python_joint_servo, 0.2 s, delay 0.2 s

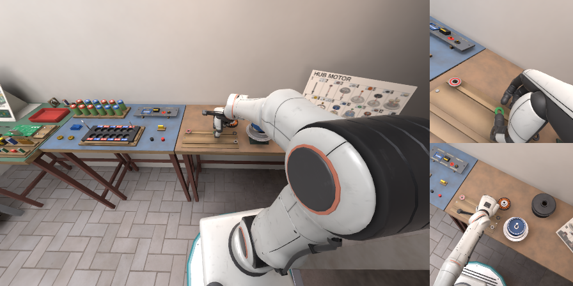R joints 1 -5 127 12 25 -13, 576 58 865, 1 20 -98, 100 -9 0, 13, tips 25 42 155, 25 91 157, 9 62 105, -14 57 94, -30 55 85. Torso joints 352. Base. Head -9 49. Camera 18 145 1415, 65 -10 -75, -15 -99 0
arm.servo_j([0.011, -0.091, 2.210, 0.213, 0.439, -0.229])
arm.gripper.move(0.013)
arm.move_thumb(0.025, 0.042, 0.155)
arm.move_index(0.025, 0.091, 0.157)
arm.move_middle(0.009, 0.062, 0.105)
arm.move_ring(-0.014, 0.057, 0.094)
arm.move_little(-0.030, 0.055, 0.085)
torso.move(0.352)
base.move(0.000, 0.000, 0.000)
head.move(-0.151, 0.851)

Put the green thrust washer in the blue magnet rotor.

arm.servo_j([0.022, -0.060, 2.217, 0.291, 0.403, -0.293])
arm.move_thumb(0.025, 0.042, 0.154)
arm.move_index(0.025, 0.091, 0.156)
arm.move_middle(0.009, 0.062, 0.106)
arm.move_little(-0.030, 0.056, 0.085)
